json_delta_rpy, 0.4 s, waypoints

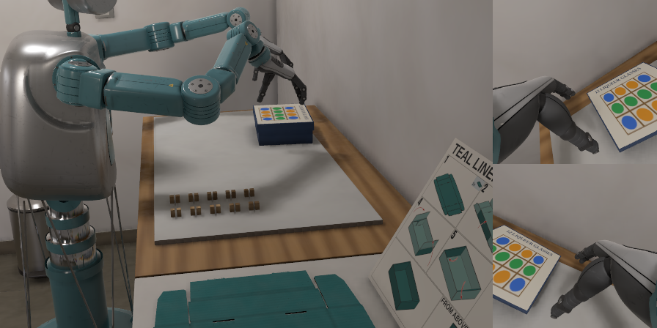R 630 -132 167, 5 24 -97, 95 -30 -3, 96, tips 15 -13 123, 21 106 124, 4 106 125. L 700 157 165, -7 -24 -97, -99 17 3, 96, tips 15 12 123, 21 -104 125, 4 -106 125. Base. Camera 68 -1801 613, 25 91 -34, 96 -27 -3

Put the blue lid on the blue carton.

{"done": true}
